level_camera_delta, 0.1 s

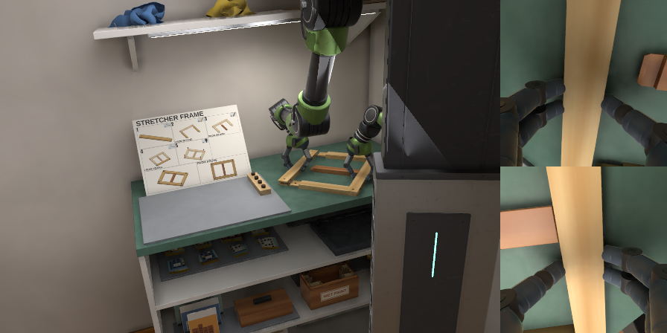R 358 643 1401, 6 100 -3, 88 -7 -46, 32, tips 0 -25 145, 12 25 146, -12 25 146. L 132 639 1527, -7 100 3, 89 8 -46, 32, tips 0 24 144, 12 -25 146, -12 -25 146. Base. Camera 662, -3 38 93, 100 9 0

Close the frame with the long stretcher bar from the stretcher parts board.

R500502500500500500485t500520493i500481494m500483494 L500505500500500500485t500479492i500517495m500518495 B500500500
